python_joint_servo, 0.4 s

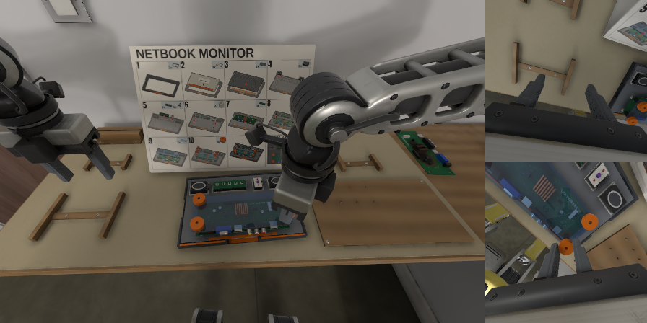R joints 107 29 -104 127 -82 76 -152, 301 -68 936, 0 0 -100, 93 -38 0, 24. L joints 127 79 -122 124 -82 89 52, 338 326 964, 0 0 -100, 15 -99 0, 70. Torso joints 383. Base. Head 4 47. Camera 119 5 1256, 68 4 -73, 7 -100 0
right.servo_j([1.863, 0.504, -1.823, 2.225, -1.428, 1.332, -2.653])
right.gripper.move(0.024)
left.servo_j([2.212, 1.371, -2.137, 2.172, -1.436, 1.559, 0.914])
left.gripper.move(0.070)
torso.move(0.383)
base.move(0.000, 0.000, 0.000)
head.move(0.066, 0.821)

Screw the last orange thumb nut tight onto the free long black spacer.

right.servo_j([1.834, 0.498, -1.849, 2.226, -1.474, 1.312, -2.639])
right.gripper.move(0.014)
